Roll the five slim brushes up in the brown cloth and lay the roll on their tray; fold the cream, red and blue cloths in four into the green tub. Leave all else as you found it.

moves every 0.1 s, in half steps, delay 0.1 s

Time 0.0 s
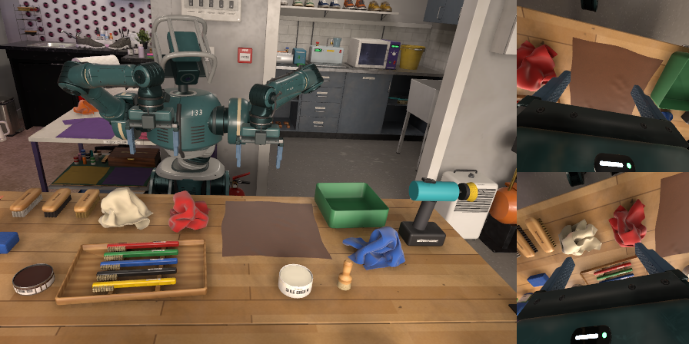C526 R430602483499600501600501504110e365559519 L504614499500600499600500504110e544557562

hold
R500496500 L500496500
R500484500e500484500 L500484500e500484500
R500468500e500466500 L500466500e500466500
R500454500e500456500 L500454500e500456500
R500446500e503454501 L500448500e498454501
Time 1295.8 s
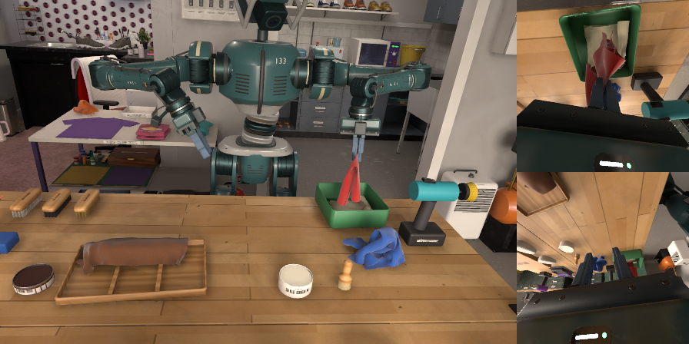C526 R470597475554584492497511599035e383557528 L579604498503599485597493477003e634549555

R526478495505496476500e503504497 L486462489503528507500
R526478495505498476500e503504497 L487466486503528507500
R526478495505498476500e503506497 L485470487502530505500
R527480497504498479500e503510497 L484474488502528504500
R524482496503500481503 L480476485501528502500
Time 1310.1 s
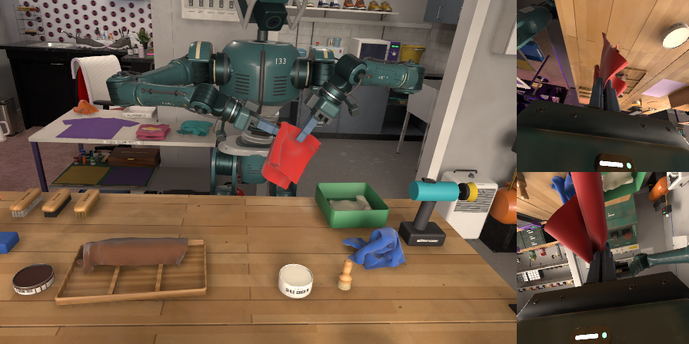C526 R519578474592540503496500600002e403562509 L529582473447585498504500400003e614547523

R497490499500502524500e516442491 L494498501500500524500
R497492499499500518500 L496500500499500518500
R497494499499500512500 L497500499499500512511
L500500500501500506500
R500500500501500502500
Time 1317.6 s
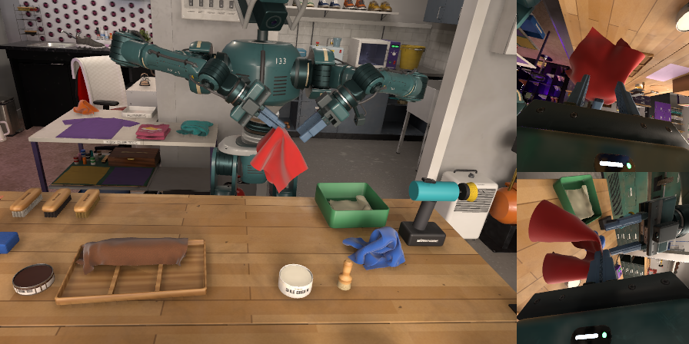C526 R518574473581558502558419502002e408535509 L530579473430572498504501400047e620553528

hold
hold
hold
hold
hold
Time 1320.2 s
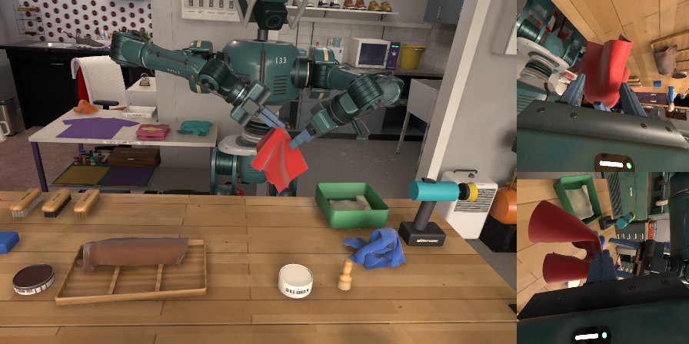C526 R518575473581558502558419502002e408535509 L528581465446572543439501421062e593553507

L493508505e503504501
L495506504
L497504503
hold
hold
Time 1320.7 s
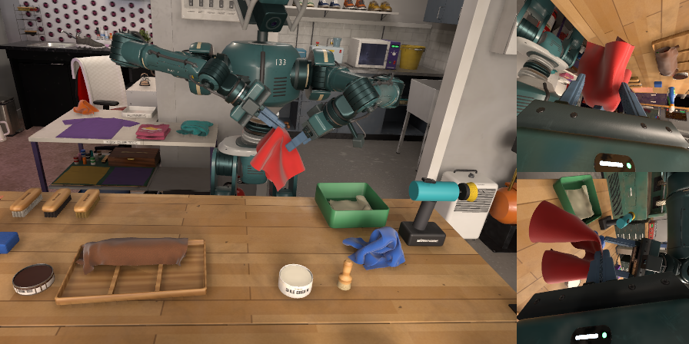C526 R518574473581558502558419502002e408536509 L527583466446572542439501421062e594554508

hold
hold
hold
hold
L502494499500494500507
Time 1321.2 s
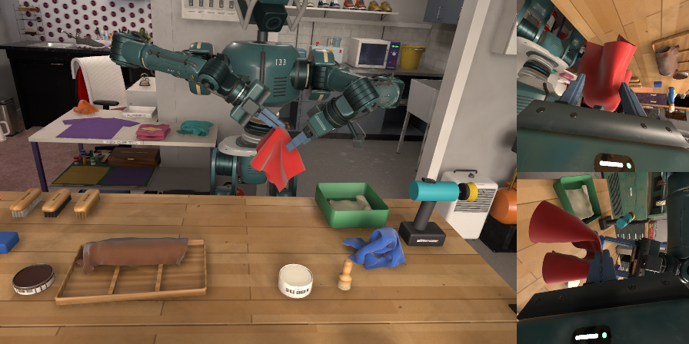C526 R518574473581558502558419502002e408536509 L527583466446572542439501421062e594554508

L504488500501488502512
L509484500499484503500
L511484500499480503505
L510484498502478504500
L508484499502478504506
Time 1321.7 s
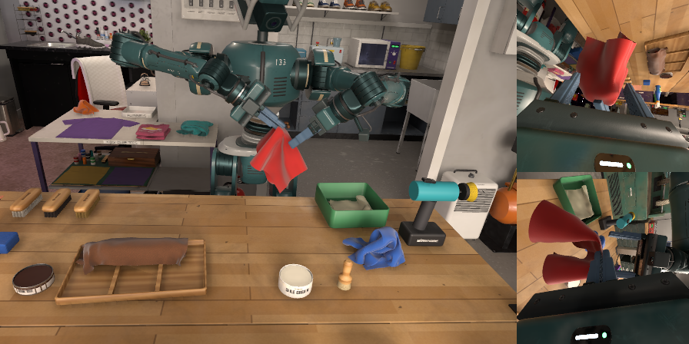C526 R518574473581558502558419502002e408536509 L528579466439571534451500413080e599554511

L506486499502478504500
L504488500502476504503
L500492504502474504500
L498496510502472504504
L496496515502470504500e542494536
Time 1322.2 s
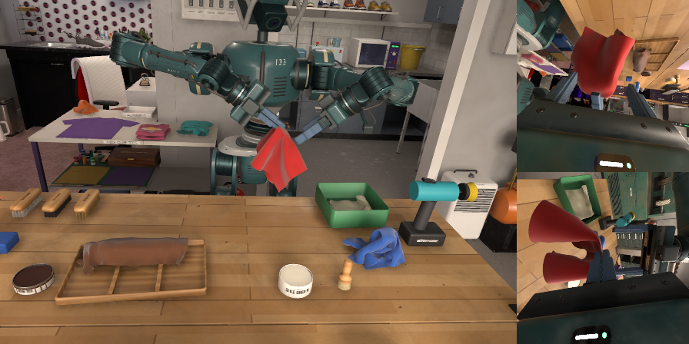C526 R518574473581558502558419502002e408536509 L529576467430569520472500404092e608554516

L495496519502470504504
L493496523502472504500
L491498524502474504503
L490498517499480503500
L490500511499486503500
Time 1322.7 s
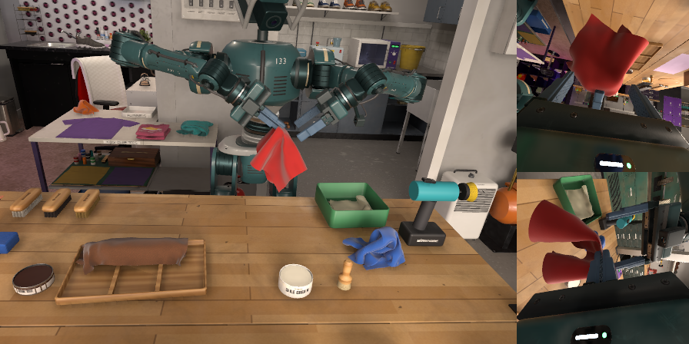C526 R518574473581558502558419502002e408535509 L527575472425566501499500400100e618553526

L489502505
L487506501
L485512500
L482516499
L480518500
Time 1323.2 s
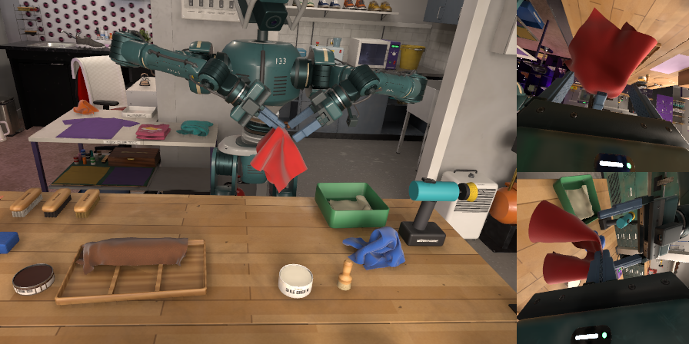C526 R518574473581558502558419502002e408535509 L524577473424565497503500400100e619554527

L480518500
L480518500
L482518499
L484516498
L489512500
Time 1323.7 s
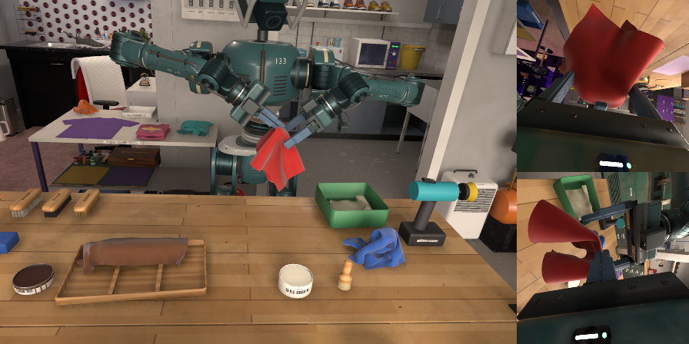C526 R518574473581558502558419502002e408535509 L518582473424566498503500400100e616555524

L496506500
hold
hold
hold
hold
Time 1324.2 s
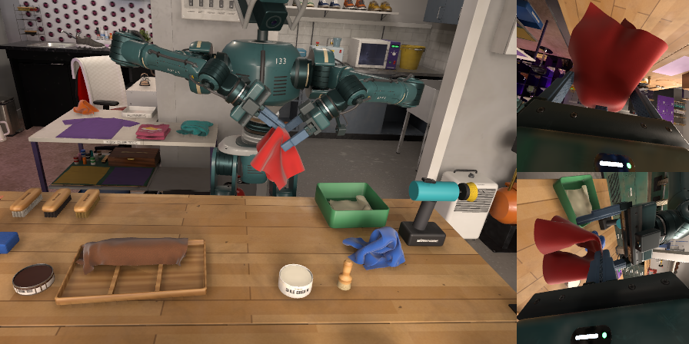C526 R518574473581558502558419502002e408535509 L517583473424566498503500400100e615556523

hold
hold
hold
hold
hold
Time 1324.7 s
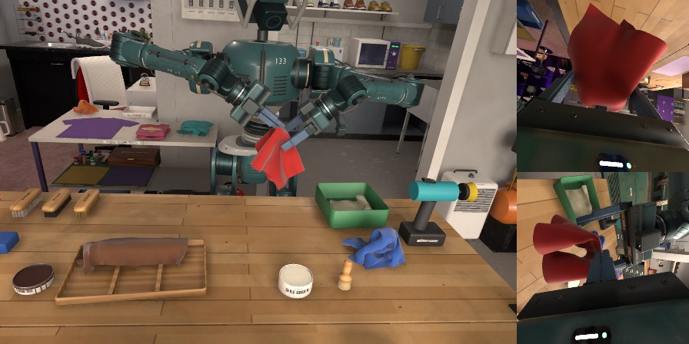C526 R518574473581558502558419502002e408535509 L517583473424566498503500400100e615556523

hold
hold
hold
hold
hold
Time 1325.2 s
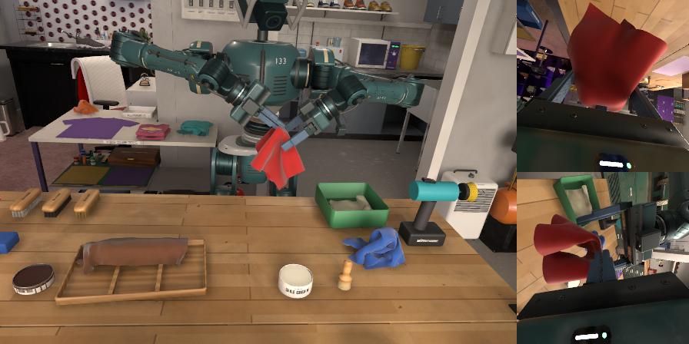C526 R518574473581558502558419502002e408535509 L517583473424566498503500400100e615556523

hold
hold
hold
hold
hold
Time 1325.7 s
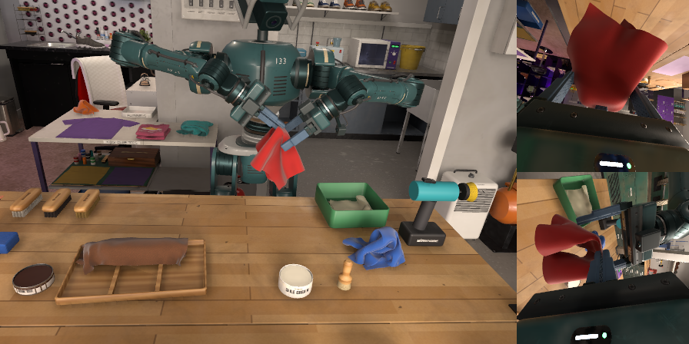C526 R518574473581558502558419502002e408535509 L517583473424565498503500400100e615556523

L500500500500500500490
hold
hold
hold
L500500500500500500490
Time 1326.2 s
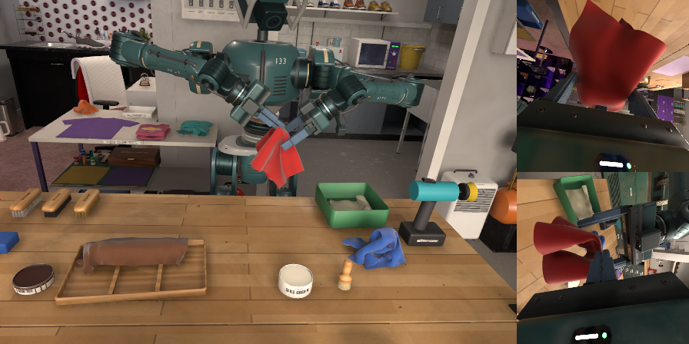C526 R518574473581558502558419502002e408535509 L517583473424565498503500400090e615556523

hold
hold
hold
L500500500500500500490
hold
